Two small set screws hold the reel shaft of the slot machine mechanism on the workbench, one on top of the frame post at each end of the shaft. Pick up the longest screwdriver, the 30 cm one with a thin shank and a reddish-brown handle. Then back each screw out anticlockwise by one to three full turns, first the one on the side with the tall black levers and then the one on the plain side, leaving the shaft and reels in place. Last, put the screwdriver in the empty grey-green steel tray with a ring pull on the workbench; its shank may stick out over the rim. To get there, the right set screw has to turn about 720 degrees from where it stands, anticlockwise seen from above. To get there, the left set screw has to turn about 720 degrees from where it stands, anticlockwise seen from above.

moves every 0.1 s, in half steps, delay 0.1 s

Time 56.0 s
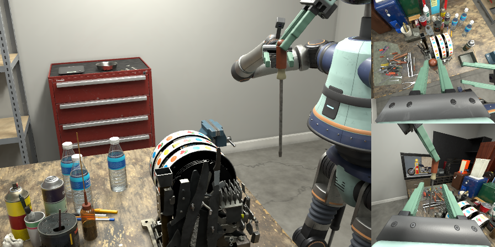C521 R558556496483505402401501517048e552586616 L553540472439579496494501600022e640533448

R493504466 L499500501500544497500
R492506468 L501500501500544497500
R492506468 L501500501498544496500e490506499
R493506466 L501498501498546496500
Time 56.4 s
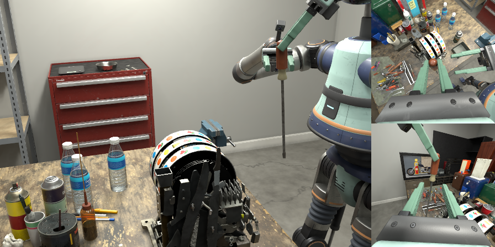C521 R556557489483506402401501517048e552587610 L553540472442580515526501596022e639537446

R493506466 L500500503498546496500
R492506468 L499500501500542497500
R495504476 L500500500500532497500
R498502484 L501498501500522497500
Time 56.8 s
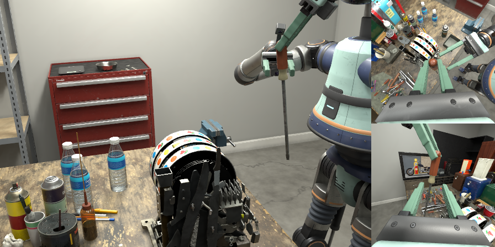C521 R554558481483506402401500517048e553587604 L553540473452582532556500583022e635538446

L501498501500510500500
R499500499
L500500500
hold
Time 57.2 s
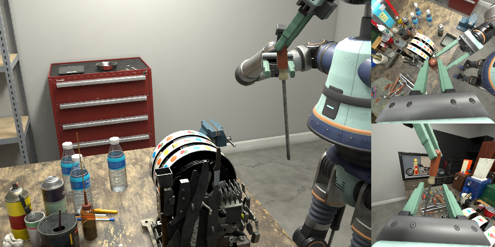C521 R554558480483505402401500517048e554586602 L553540473454582535561500579022e633538447

R499500499500500500492
R498500487e500490494 L500500500504500504500
R495502473 L500500500507500510500
R492502459 L501500499510500512500
R490502452 L500500500509500511500
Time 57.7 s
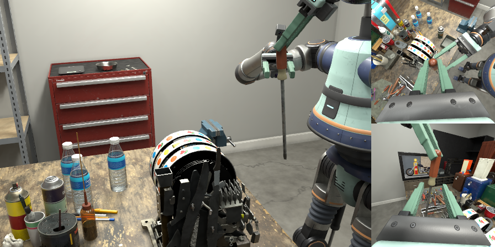C521 R554559477483506402401501517046e554585601 L553540473451579537561500579022e635540446

R492502456 L500498500506500505500
R494502472
R497500486
hold
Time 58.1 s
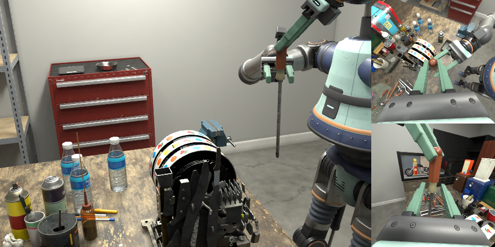C521 R552559468483506402401500517040e556583593 L553540473448575541561500579022e637542444

R500500500
R500500500499500501460
hold
R500500500500500500500
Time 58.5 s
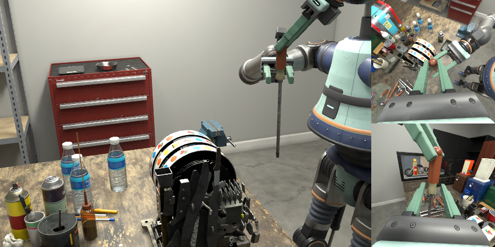C521 R552559468483505402401500517036e556583593 L553540473448575541561500579022e637542444

hold
hold
hold
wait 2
L501500501500500500520
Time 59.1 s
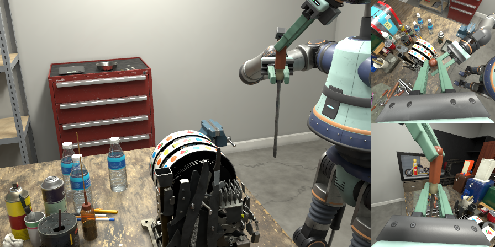C521 R552559468483505402401500517019e556583593 L553540473447575541561500579022e637542444

hold
L500500500
hold
L500502500500494503500
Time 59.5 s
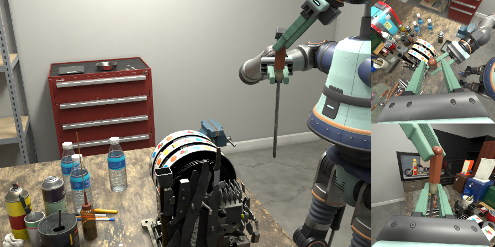C521 R551559468483505402401500517019e556583593 L553540473447575541561500579042e637542444

L497504500502482507500
L496508499500466511500
L496510496500454514500
L494510497502448516500e544508489
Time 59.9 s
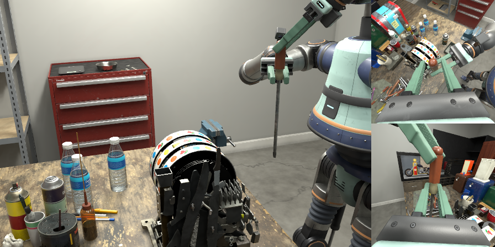C521 R551559468483505402401500517019e556583593 L552541473439572533549502587042e641544442

L494510497503448517500e535502495
L494510497503448517500
L496512496502448516500
L496512496502448516500
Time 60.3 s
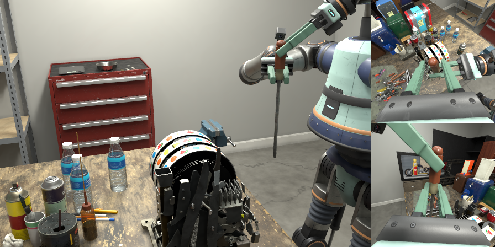C521 R552559468483505402401500517019e556583593 L551543472423563507512504599042e649545440

L496510496503446517500
L497508497503452517500
L497506497502460513500
L498504496500474508460
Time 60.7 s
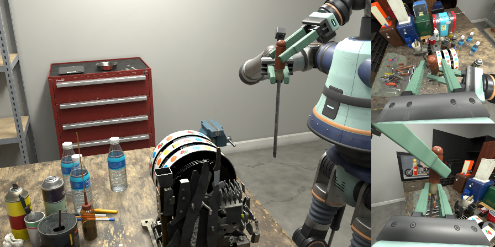C521 R551559468483505402401500517019e556583593 L550545471419554477474502596042e647542442

L499502499502488504460
L500500500501496501460
hold
hold
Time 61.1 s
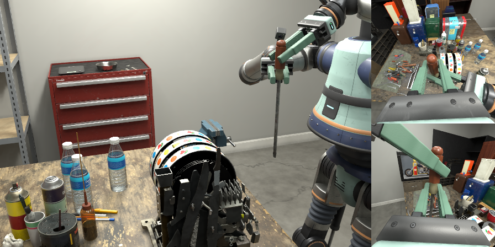C521 R552559468483505402401500517019e556583593 L550546471420551467462500592023e644540443

L501500499
L501500499
hold
hold
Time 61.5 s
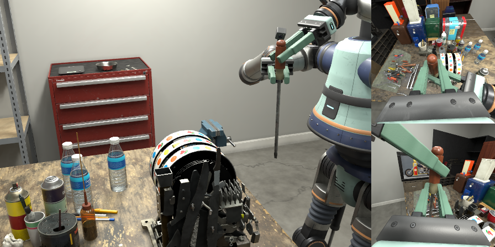C521 R552559468483505402401500517019e556583593 L550546471420551468462499592022e644540443

R499500501500500500525
hold
hold
hold
hold
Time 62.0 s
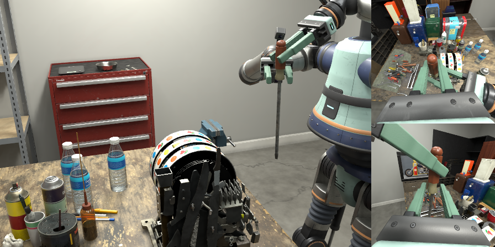C521 R551559468483505402401500517040e556583593 L550546471421551467462500592022e644540443

hold
R503498514
R507498537
R510498565
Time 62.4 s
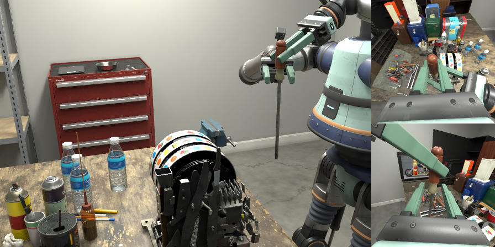C521 R552559469483505402401500517044e556584594 L550546471421551467462500592022e644540443

R512496586e482512571
R508496596500502500500e483504583 L493490496499502499500
R499500598500504500500e488508588 L480474484497502500500e496488507
R486504597500506500500 L462458473497502500500
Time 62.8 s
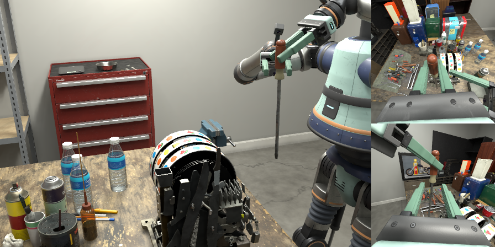C521 R554558486482505402402500518044e552586608 L549545470421551468462500593022e644540443

R473506596500508500500 L448446465496504502500
R466510597503510500500 L431450462496504502500
R464508593503510500500 L417468466496504502500
R464508593500510500500e520502593 L410486470496504502500
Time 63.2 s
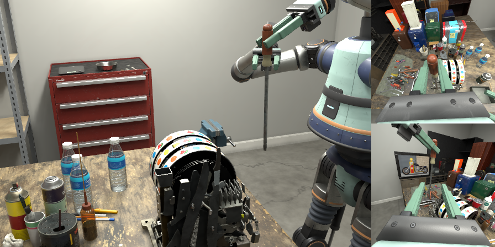C521 R549559507476505403403500524044e553589628 L539535463420551468465502593022e639536446

R463508594500512500500e526494601 L406496472496502502500
R466508594500512500500 L406506474497502500500
R466506594500510500500 L409518474498502496500
R470506579500510500500 L413534473503502491500
